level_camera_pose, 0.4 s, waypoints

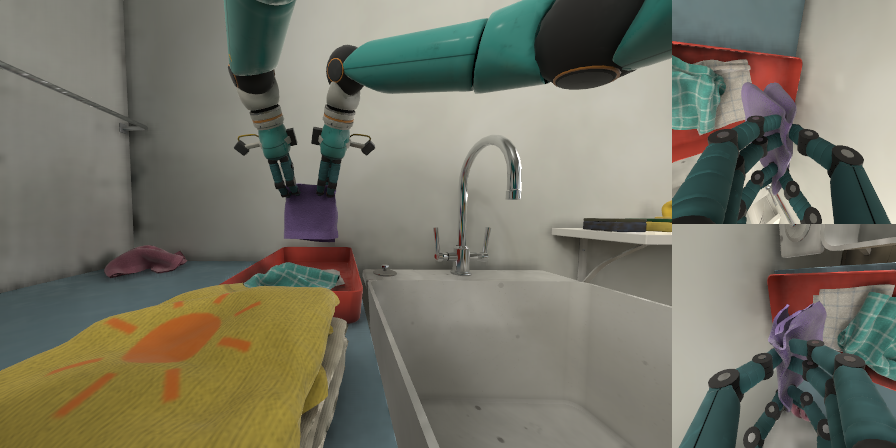R -25 -57 533, -19 79 59, -3 59 -81, 2, tips 0 -9 145, 12 12 144, -12 9 146. L -104 -55 533, 17 79 59, -7 -58 81, 3, tips 0 12 145, 12 -9 145, -12 -7 146. Base. Head -3 3. Camera 157, 0 5 100, 100 0 0
R494486383481579559497559419002t500500500i500500500m500500500 L474486383517579559493442581003t500500500i500500500m500500500 B500500500 E500500

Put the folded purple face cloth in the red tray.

R496494404484564575492575435000t500527483i500485494m500476488 L475494405518564575494425566000t500472484i500519490m500522489 E501501
